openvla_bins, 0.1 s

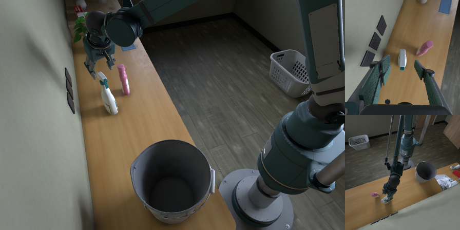R -342 -222 1026, -27 32 91, 79 -46 40, 80. Camera 1714, 0 -65 -76

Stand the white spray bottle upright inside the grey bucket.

125 131 137 128 128 128 81
